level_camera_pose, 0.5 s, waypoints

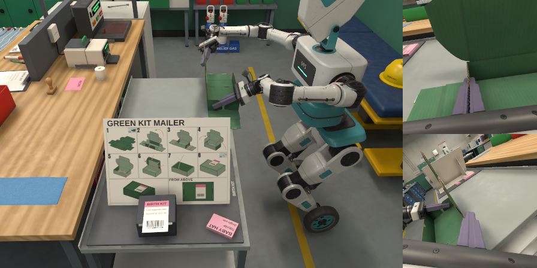R 10 787 1578, -25 34 -91, -72 56 41, 0. L 68 857 1273, -88 47 -3, -4 0 100, 2. Base. Camera 1691, 0 63 78, 100 0 0
R502697644475534409428556541000 L517714568412547497496500600002 B500500500

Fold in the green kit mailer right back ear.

R501712639477569431492569572000 L517716568412547497496500600000
